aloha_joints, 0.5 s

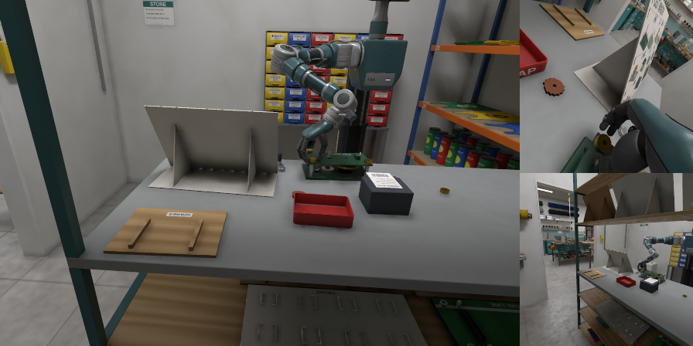R joints 88 57 -111 100 -124 93 -47, 517 -358 81, 1 0 -100, 9 -100 0, 34, tips 15 22 124, 24 71 125, 6 71 125, -10 40 66, -22 39 60. Torso joints 760. Base. Camera 1533 -607 455, -92 6 -39, 5 100 2
[1.545, 1.003, -1.936, 1.742, -2.158, 1.616, -0.818, 0.35, 0.015, 0.022, 0.124, 0.024, 0.071, 0.125, 0.006, 0.071, 0.125, -0.010, 0.040, 0.066, -0.022, 0.039, 0.060, 0.760, 0.000, 0.000, 0.000]

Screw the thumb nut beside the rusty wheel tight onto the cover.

[1.601, 1.306, -2.025, 1.931, -2.434, 0.954, -1.702, 0.31, 0.015, 0.026, 0.124, 0.024, 0.068, 0.125, 0.006, 0.067, 0.125, -0.010, 0.040, 0.066, -0.021, 0.039, 0.059, 0.760, 0.000, 0.000, 0.000]
